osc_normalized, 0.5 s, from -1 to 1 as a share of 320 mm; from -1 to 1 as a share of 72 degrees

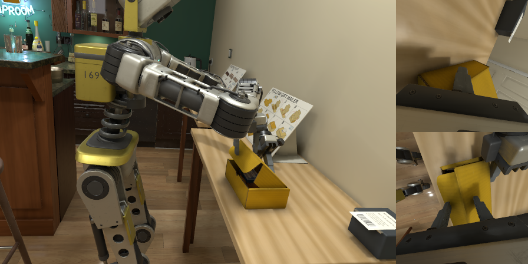R 429 -65 142, 14 2 -99, 98 16 14, 53. L 541 -28 54, 13 -76 -64, 10 -63 77, 0. Base. Camera 200 -930 480, 7 95 -32, 99 -4 11

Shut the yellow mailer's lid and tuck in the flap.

[0.000, -0.001, -0.058, 0.044, -0.273, 0.002, 0.29, 0.000, 0.000, 0.000, 0.000, 0.000, 0.000, 1.00, 0.000, 0.000, 0.000]
